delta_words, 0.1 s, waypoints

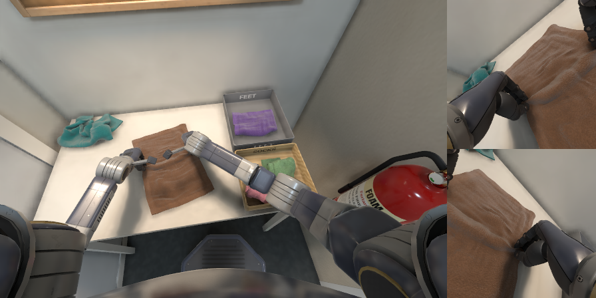R -144 686 420, -2 100 3, -41 -3 91, 0, tips 16 34 124, 23 49 125, 3 49 125, -13 47 122, -28 49 109. L -337 684 346, -1 100 3, 26 3 -96, 1, tips 15 -30 124, 20 -47 124, 4 -45 124, -13 -47 122, -28 -49 110. Base. Head 0 58. Camera 1507, 0 85 53, 100 0 0

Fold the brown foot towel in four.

R right 1 up 29 tipaway 1t501519494i497489495m501496498r500500500l500501500 L right 1 up 30 tipaway 0 close 1t501483495i499509496m500503498r500499500 B500500500 E501499
